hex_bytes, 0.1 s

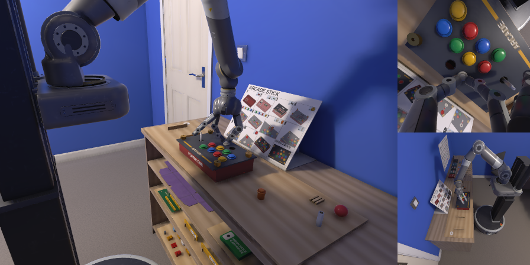R 115 374 909, 0 100 0, -95 0 31, 7, tips 0 -17 175, 30 125 157, 0 13 178, -30 125 157. Base. Camera 477, 0 36 93, 100 -1 0

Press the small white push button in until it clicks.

8007FF81E800800800FCB80080480D8008267E680083E81A80080D7E6800800800
